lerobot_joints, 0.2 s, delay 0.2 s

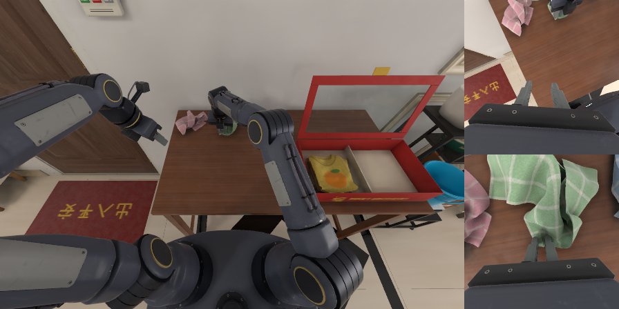R joints -27 75 -7 42 -17 65 37, 644 50 14, 14 0 -99, -11 -99 -1, 14. L joints 32 -1 33 107 -11 59 -25, 413 242 221, 26 -17 -95, -48 -88 2, 40. Torso joints 426. Base. Head 0 54. Camera 45 1 650, 58 0 -81, 0 -100 0
{"right_j1.pos": -26.7, "right_j2.pos": 74.7, "right_j3.pos": -6.7, "right_j4.pos": 41.9, "right_j5.pos": -16.8, "right_j6.pos": 65.3, "right_j7.pos": 36.8, "right_grip.pos": 12, "left_j1.pos": 32.0, "left_j2.pos": -1.1, "left_j3.pos": 33.4, "left_j4.pos": 107.4, "left_j5.pos": -11.2, "left_j6.pos": 59.0, "left_j7.pos": -25.0, "left_grip.pos": 36, "t1.pos": 426.1, "forward.pos": 0.0, "left.pos": 0.0, "turn_left.pos": 0.0, "pan.pos": 0.1, "tilt.pos": 54.3}

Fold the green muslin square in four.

{"right_j1.pos": -26.5, "right_j2.pos": 74.2, "right_j3.pos": -6.8, "right_j4.pos": 43.4, "right_j5.pos": -16.8, "right_j6.pos": 64.2, "right_j7.pos": 36.6, "right_grip.pos": 4, "left_j1.pos": 32.0, "left_j2.pos": -1.1, "left_j3.pos": 33.4, "left_j4.pos": 107.4, "left_j5.pos": -11.3, "left_j6.pos": 59.0, "left_j7.pos": -24.9, "left_grip.pos": 36, "t1.pos": 425.9, "forward.pos": 0.0, "left.pos": 0.1, "turn_left.pos": 0.0, "pan.pos": 0.1, "tilt.pos": 54.3}
